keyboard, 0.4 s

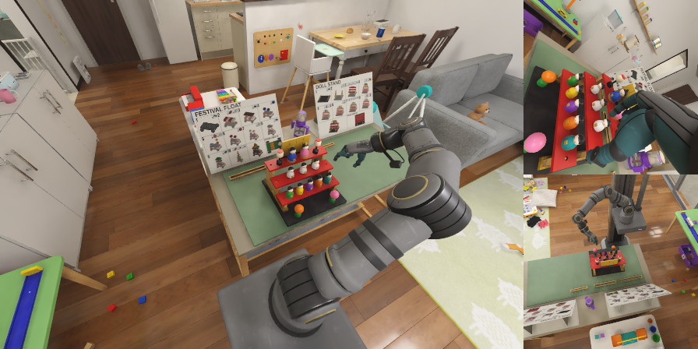R 303 499 509, -8 98 19, -95 -13 28, 40, tips 13 3 105, 12 75 106, 6 37 62. Base. Camera 728, 0 74 67, 100 0 0

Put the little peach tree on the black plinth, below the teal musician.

> d1 r17 w9 i4 e5 j2
